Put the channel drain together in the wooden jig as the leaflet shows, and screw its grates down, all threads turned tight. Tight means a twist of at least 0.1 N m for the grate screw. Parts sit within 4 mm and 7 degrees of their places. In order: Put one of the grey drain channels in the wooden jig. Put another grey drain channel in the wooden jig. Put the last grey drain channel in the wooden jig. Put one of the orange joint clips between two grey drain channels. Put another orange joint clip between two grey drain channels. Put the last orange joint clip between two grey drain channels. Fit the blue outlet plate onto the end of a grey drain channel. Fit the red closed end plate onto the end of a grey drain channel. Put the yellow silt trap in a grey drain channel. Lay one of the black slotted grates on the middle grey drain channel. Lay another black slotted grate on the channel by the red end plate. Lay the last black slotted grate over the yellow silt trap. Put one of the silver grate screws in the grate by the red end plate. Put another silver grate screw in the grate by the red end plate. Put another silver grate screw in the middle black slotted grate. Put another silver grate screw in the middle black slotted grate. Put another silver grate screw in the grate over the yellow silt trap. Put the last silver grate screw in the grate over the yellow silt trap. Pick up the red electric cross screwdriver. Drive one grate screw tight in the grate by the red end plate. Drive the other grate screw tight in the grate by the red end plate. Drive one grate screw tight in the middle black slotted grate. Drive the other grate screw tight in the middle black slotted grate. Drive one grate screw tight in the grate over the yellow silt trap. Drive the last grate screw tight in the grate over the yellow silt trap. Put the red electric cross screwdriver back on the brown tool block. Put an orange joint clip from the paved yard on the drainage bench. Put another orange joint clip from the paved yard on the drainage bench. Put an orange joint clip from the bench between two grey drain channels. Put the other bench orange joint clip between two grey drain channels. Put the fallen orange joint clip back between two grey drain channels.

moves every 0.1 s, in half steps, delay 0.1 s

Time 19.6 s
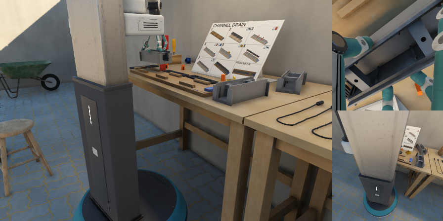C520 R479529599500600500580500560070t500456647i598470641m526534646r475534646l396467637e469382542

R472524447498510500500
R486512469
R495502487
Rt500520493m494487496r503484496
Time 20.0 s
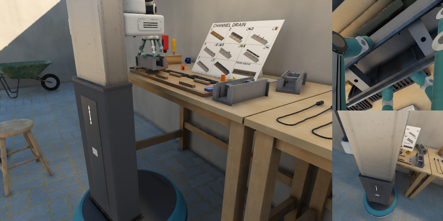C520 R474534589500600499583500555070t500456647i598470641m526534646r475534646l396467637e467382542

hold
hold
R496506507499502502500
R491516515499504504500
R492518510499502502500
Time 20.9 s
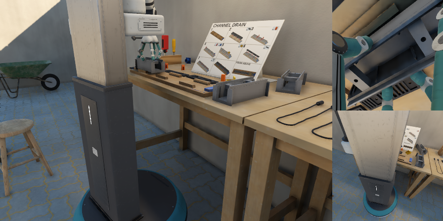C520 R473539592498600498584503554070t500456647i598470641m526534646r475534647l396467637e468386548

R496502501r502484495
R496502501
hold
R500500498
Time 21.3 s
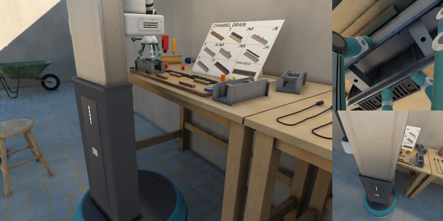C520 R472541593498600498584502554070t500455647i598470641m526534646r475534646l396467637e467386549

hold
R501498496t500522492r503484495
hold
hold
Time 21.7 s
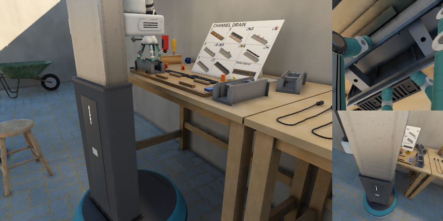C520 R472541593498600498584503554070t500455647i598470641m525534646r475534646l397467637e468387550

hold
Rt500511497i500499500m497493498r502492498l501500501
Rt500499500i501500500m500499500r500499500l499500500
Rm500501500r500501500
R500496498i499500501m500501500r499501500
R500494498t500500499i501500499m501501500l501501501
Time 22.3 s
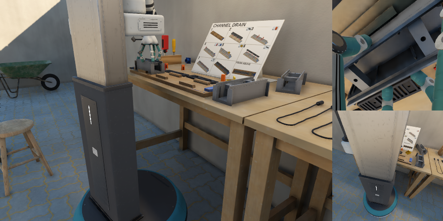C520 R472541593498600498584503554073t500453647i600470641m526535646r475535647l396466637e468386549

R499490496i500499500m501501500r498501500l501500501
R499486496t500496500i503499498m503504500r496504500l499499499
R501482498t500492500i506497496m505507500r493508500l495498496
R501476498t500491500i511495491m506509500r494509500
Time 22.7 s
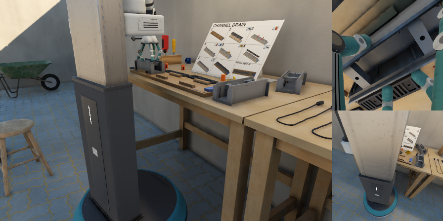C520 R472539593498600498584503554079t500451647i599469641m528537647r472538647l396466637e467385547

R500470498t500495500i507496494l493498494
R500464498502500500500r499503500
R500458498503500497500i504498497l496499496
R499462496
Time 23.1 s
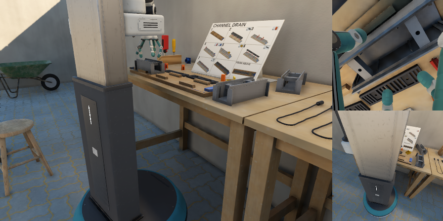C520 R472532593499600499584502554095t500444647i605466636m533545647r467545647l391465633e466381541

R499472496i504499497l496499496
R501480498i505498495l496499496
R501488498502500500500i505498495
R500494498
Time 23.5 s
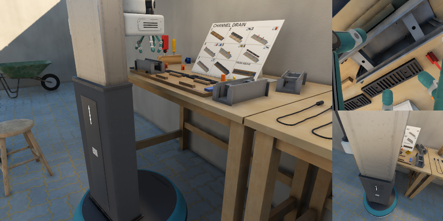C520 R472526593500600500584500554095t500444647i609464633m533545647r467545647l392465633e465379537

R500496498i503499498
hold
Ri503499497
R503496497
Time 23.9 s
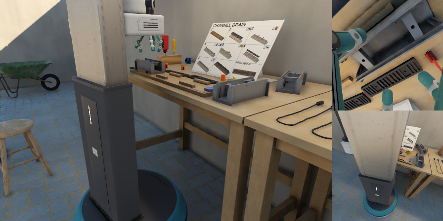C520 R472526593500600500584500554095t500444647i611464631m533545647r467545647l391465633e465378536

R515488488500496500500
R533476475500488500500
R554462461500480500500
R570452449500474500500
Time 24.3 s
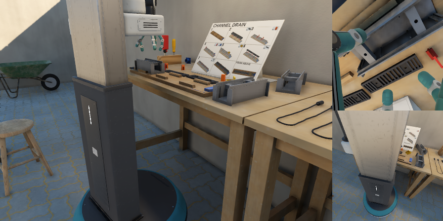C520 R477523590500600500580500559095t500444647i613463629m533545647r467545647l391465633e467376529

R579446445500470500500
R584446441500468498500
R588446440500468498500
R590448440498468499500
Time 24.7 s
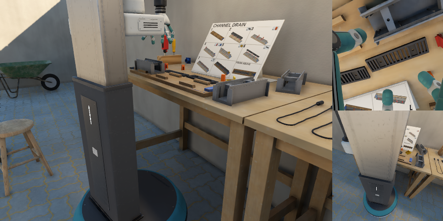C520 R495511577499600501565500576095t500444647i613463629m533545647r467545647l391465633e468371513

R592454439498468499500
R596458438500470498500
R598466438500470498500
R600474437498470499500
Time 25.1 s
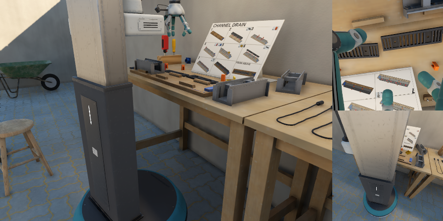C520 R512502566499600501548499588095t500444647i613463629m533545647r467545647l391465633e467370506

R603488441498472499500
R605502442498474499500
R605510444500476498500
R605514444500476498500
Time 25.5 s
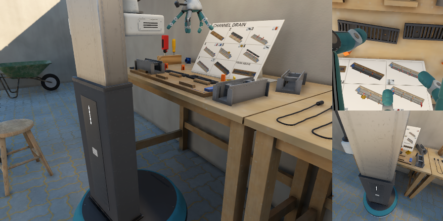C520 R537500551499600501525500597095t500444647i613463629m533545647r467545647l391465633e475371507

R605512442498476499500
R604508440498476499500
R602506437500476498500
R601508433500478498500
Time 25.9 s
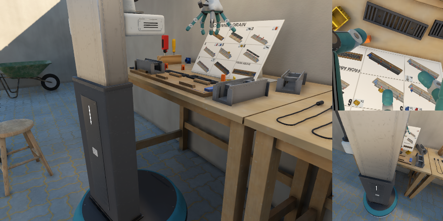C520 R560502539499600500507500600095t500444647i613463629m533545647r467545647l391465633e489375508

R600510431500478498500
R598512432500478498500
R596512432500478498500
R596514432500478498500
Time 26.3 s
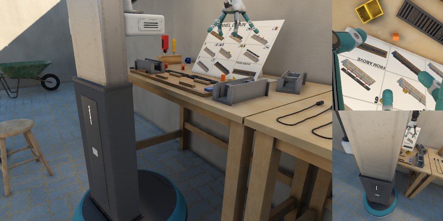C520 R581504524499600501490499599095t500444647i613463629m533545647r467545647l391465633e504381506

R594516433500476498500
R595518434500476498500
R595522436500474498500
R596524440499470496500
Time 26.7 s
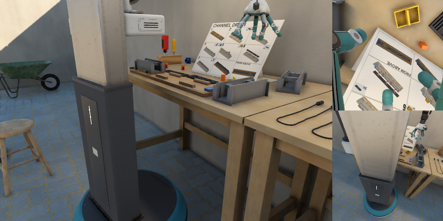C520 R603508509499600501472499596095t500444647i613463629m533545647r467545647l391465633e520392501

R598530446499466496500
R597536452500462498500
R597546467500452498500
R593554484500446498500
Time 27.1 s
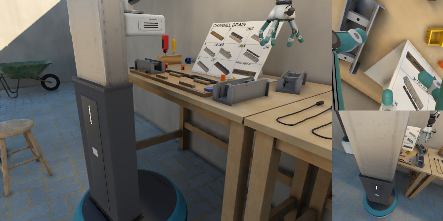C520 R625516497499600501446499584095t500444647i613463629m533545647r467545647l391465633e536411497

R574558506500444498500
R550556524500448498500
R529540532500460498500
R513526526500474498500
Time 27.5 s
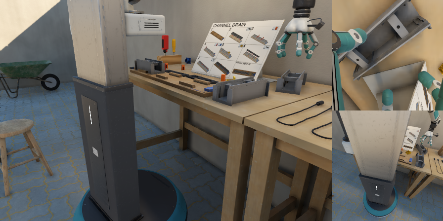C520 R639527498499600500419499559095t500444647i613463629m533545647r467545647l391465633e544428498

R502510516500486498500
hold
R498498500
hold
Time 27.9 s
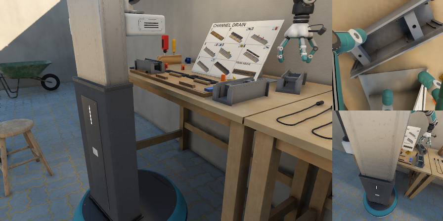C520 R641531501499600500412500548095t500444647i613463629m533545647r467545647l391465633e546432499

hold
hold
hold
R494496501
R492496502
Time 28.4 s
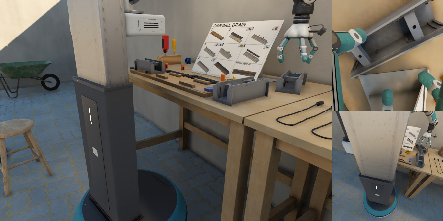C520 R641531501499600500412500548095t500444647i613463629m533545647r467545647l391465633e546432500

hold
hold
hold
R501518498500508498500
R507538494500514498500
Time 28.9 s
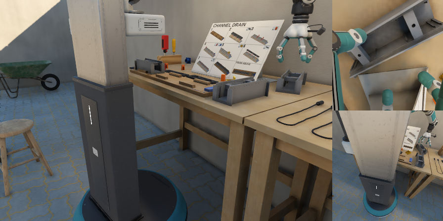C520 R641531502500600500413500549095t500444647i613463629m533545647r467545647l391465633e546433500

R506548492502514500500
R502550493502510500500
R499542496500506500500
R498532500
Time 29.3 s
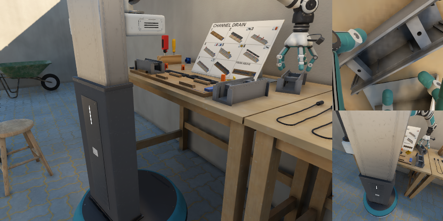C520 R642543500500600500418499557095t500444647i613463629m533545647r467545647l391465633e548442499

R496516501
hold
Rl497499498
Rl496498496
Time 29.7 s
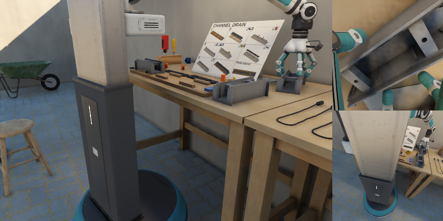C520 R642546500500600500418500557095t500444647i613463629m533545647r467545647l391465633e548443499

Rt500502500m499499500r501499500
R498498500t500505500m497496500r503496500
Rt500508500m495493500r505493500
Rt500510500m493491500r506491500
